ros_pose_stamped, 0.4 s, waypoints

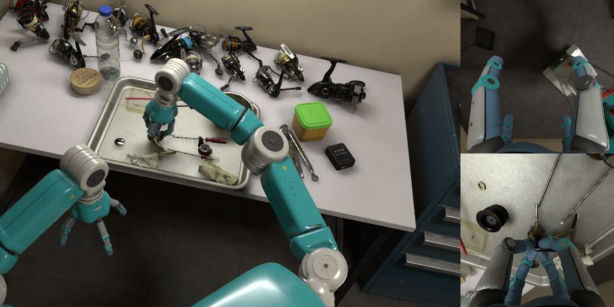R 690 -198 45, 12 14 -98, -49 87 7, 6, tips 0 -12 122, 12 0 121, 0 7 121, -7 0 121. L 472 90 99, 0 0 -100, 0 -100 0, 126, tips 0 73 123, 73 0 123, 0 -73 123, -73 0 123. Camera -105 295 1097, 45 -46 -77, -58 -80 13
right_pose: {position: {x: 0.6896, y: -0.1978, z: 0.0450}, orientation: {x: -0.248, y: 0.964, z: 0.054, w: 0.076}}
right_gripper: {position: 0.0062}
right_thumb: {thumb_x: 0.0000, thumb_y: -0.0123, thumb_z: 0.1216}
right_index: {index_x: 0.0121, index_y: 0.0000, index_z: 0.1214}
right_middle: {middle_x: 0.0000, middle_y: 0.0073, middle_z: 0.1210}
right_ring: {ring_x: -0.0067, ring_y: 0.0000, ring_z: 0.1211}
left_pose: {position: {x: 0.4721, y: 0.0905, z: 0.0991}, orientation: {x: 1.000, y: 0.000, z: -0.002, w: 0.001}}
left_gripper: {position: 0.1261}
left_thumb: {thumb_x: 0.0000, thumb_y: 0.0727, thumb_z: 0.1231}
left_index: {index_x: 0.0728, index_y: 0.0000, index_z: 0.1231}
left_middle: {middle_x: 0.0000, middle_y: -0.0728, middle_z: 0.1231}
left_ring: {ring_x: -0.0728, ring_y: 0.0000, ring_z: 0.1231}

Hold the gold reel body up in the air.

right_pose: {position: {x: 0.6901, y: -0.1973, z: 0.0771}, orientation: {x: -0.248, y: 0.964, z: 0.055, w: 0.077}}
right_gripper: {position: 0.0000}
right_thumb: {thumb_x: 0.0000, thumb_y: 0.0017, thumb_z: 0.1136}
right_index: {index_x: -0.0093, index_y: 0.0000, index_z: 0.1078}
right_middle: {middle_x: 0.0000, middle_y: -0.0113, middle_z: 0.1085}
right_ring: {ring_x: 0.0146, ring_y: 0.0000, ring_z: 0.1068}
left_pose: {position: {x: 0.4724, y: 0.0908, z: 0.0989}, orientation: {x: 1.000, y: 0.000, z: 0.000, w: 0.000}}
